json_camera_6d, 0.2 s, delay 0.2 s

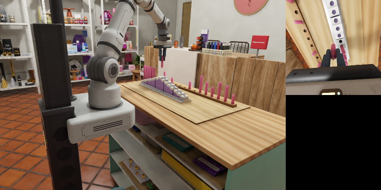R 130 -243 1341, 0 95 32, -93 11 -34, 15. Base. Camera 409, 1 -95 -31
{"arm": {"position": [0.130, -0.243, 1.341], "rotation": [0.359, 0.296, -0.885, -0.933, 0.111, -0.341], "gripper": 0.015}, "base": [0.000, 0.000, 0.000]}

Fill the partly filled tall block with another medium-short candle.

{"arm": {"position": [0.094, -0.189, 1.356], "rotation": [0.300, 0.300, -0.906, -0.954, 0.083, -0.289], "gripper": 0.009}, "base": [0.000, 0.000, 0.000]}
